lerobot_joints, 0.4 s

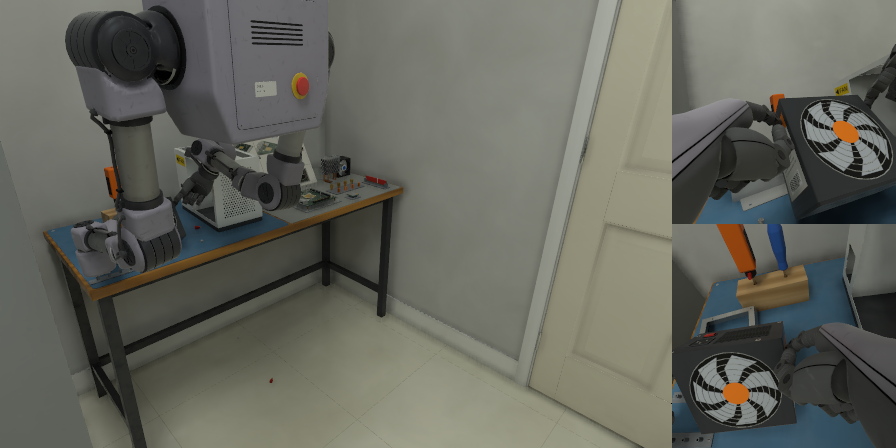R joints 5 -9 103 12 -76 42, 505 -123 894, 0 70 -71, 86 -37 -36, 0, tips 33 78 95, 27 112 120, 5 40 64, -11 38 58, -27 36 55. L joints 2 -4 80 89 -37 -71, 528 38 837, 43 -67 -60, -74 12 -66, 0, tips 33 -78 95, 27 -117 118, 5 -40 64, -11 -38 59, -27 -36 54. Torso joints 532. Base. Camera -634 559 1353, 56 -74 -38, -80 -60 1
{"right_j1.pos": 4.8, "right_j2.pos": -9.4, "right_j3.pos": 103.0, "right_j4.pos": 11.8, "right_j5.pos": -76.0, "right_j6.pos": 42.3, "right_grip.pos": 0, "right_thumb_x.pos": 32.6, "right_thumb_y.pos": 78.3, "right_thumb_z.pos": 94.6, "right_index_x.pos": 26.7, "right_index_y.pos": 112.4, "right_index_z.pos": 120.3, "right_middle_x.pos": 5.0, "right_middle_y.pos": 40.1, "right_middle_z.pos": 63.8, "right_ring_x.pos": -11.3, "right_ring_y.pos": 37.8, "right_ring_z.pos": 58.4, "right_little_x.pos": -26.8, "right_little_y.pos": 36.1, "right_little_z.pos": 54.7, "left_j1.pos": 1.8, "left_j2.pos": -3.8, "left_j3.pos": 80.2, "left_j4.pos": 89.0, "left_j5.pos": -37.0, "left_j6.pos": -70.6, "left_grip.pos": 0, "left_thumb_x.pos": 32.8, "left_thumb_y.pos": -78.0, "left_thumb_z.pos": 94.5, "left_index_x.pos": 27.2, "left_index_y.pos": -117.0, "left_index_z.pos": 118.1, "left_middle_x.pos": 5.0, "left_middle_y.pos": -39.9, "left_middle_z.pos": 64.3, "left_ring_x.pos": -11.2, "left_ring_y.pos": -37.5, "left_ring_z.pos": 58.7, "left_little_x.pos": -26.8, "left_little_y.pos": -36.1, "left_little_z.pos": 54.5, "t1.pos": 532.2, "forward.pos": 0.0, "left.pos": 0.0, "turn_left.pos": 0.0}

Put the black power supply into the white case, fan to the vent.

{"right_j1.pos": 5.5, "right_j2.pos": -9.0, "right_j3.pos": 101.9, "right_j4.pos": 15.9, "right_j5.pos": -77.2, "right_j6.pos": 39.6, "right_grip.pos": 0, "right_thumb_x.pos": 32.8, "right_thumb_y.pos": 78.2, "right_thumb_z.pos": 94.8, "right_index_x.pos": 22.8, "right_index_y.pos": 78.8, "right_index_z.pos": 125.7, "right_middle_x.pos": 5.0, "right_middle_y.pos": 40.2, "right_middle_z.pos": 64.0, "right_ring_x.pos": -11.1, "right_ring_y.pos": 37.9, "right_ring_z.pos": 58.3, "right_little_x.pos": -26.6, "right_little_y.pos": 35.4, "right_little_z.pos": 55.3, "left_j1.pos": 2.8, "left_j2.pos": -5.3, "left_j3.pos": 79.7, "left_j4.pos": 83.5, "left_j5.pos": -40.1, "left_j6.pos": -69.8, "left_grip.pos": 0, "left_thumb_x.pos": 32.7, "left_thumb_y.pos": -78.2, "left_thumb_z.pos": 94.4, "left_index_x.pos": 25.2, "left_index_y.pos": -95.5, "left_index_z.pos": 125.1, "left_middle_x.pos": 5.0, "left_middle_y.pos": -39.9, "left_middle_z.pos": 64.5, "left_ring_x.pos": -11.0, "left_ring_y.pos": -37.3, "left_ring_z.pos": 59.5, "left_little_x.pos": -26.8, "left_little_y.pos": -36.2, "left_little_z.pos": 54.8, "t1.pos": 532.1, "forward.pos": 0.1, "left.pos": -0.2, "turn_left.pos": 0.0}
